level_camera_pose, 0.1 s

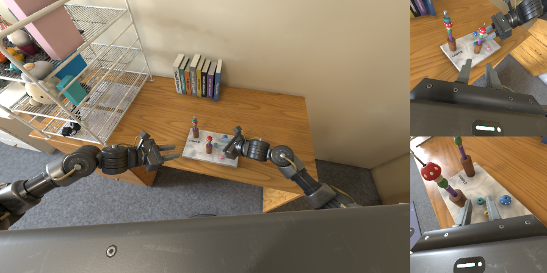R 70 664 390, -63 59 50, 62 0 78, 31. L -121 563 293, 74 53 41, 48 0 -87, 32. Camera 1469, 0 84 54, 100 0 0
R518666348437559550562500578031 L470641323574553541548500413032

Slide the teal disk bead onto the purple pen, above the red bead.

R515670350437559550563500578027
